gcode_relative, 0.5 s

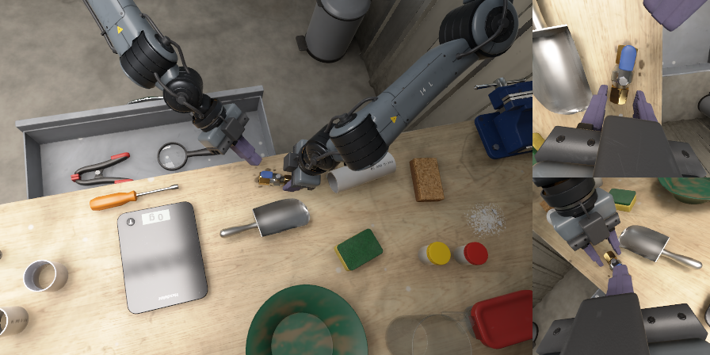R 469 -193 268, 46 65 -60, 82 -58 0, 0. L 491 -100 193, -3 -17 -98, -99 14 0, 42. Base. Camera 745 -275 1030, -29 13 -95, 7 99 12

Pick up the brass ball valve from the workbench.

T1 G91 G1 X41.2 Y2.6 Z-24.5 A0.0 B0.0 C0.0 S0.3
T2 G91 G1 X-0.2 Y-3.5 Z-23.1
